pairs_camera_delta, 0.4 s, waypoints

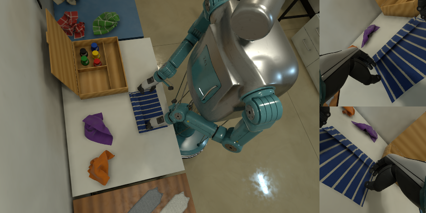R -76 -91 1356, -13 36 92, -96 18 -20, 30, tips 15 24 124, 21 69 126, 4 69 125. L -26 107 1285, -12 36 93, 96 -19 20, 30, tips 15 -24 124, 21 -70 125, 4 -69 126. Base. Camera 1275, 12 -36 -92

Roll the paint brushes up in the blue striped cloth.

R: position x=+38 y=-10 z=-10 rotation rx=+0.1 ry=+0.0 rz=+0.0 grip=-1 thumb thumb_x=+0 thumb_y=+0 thumb_z=+0 index index_x=+0 index_y=+0 index_z=+0 middle middle_x=+0 middle_y=+0 middle_z=+0 | L: position x=+38 y=-14 z=-9 rotation rx=-0.1 ry=+0.1 rz=-0.1 grip=+1 thumb thumb_x=+0 thumb_y=+0 thumb_z=+0 index index_x=+0 index_y=+0 index_z=+0 middle middle_x=+0 middle_y=+0 middle_z=-1 | base forward=+0 left=+0 turn_left=+0.0
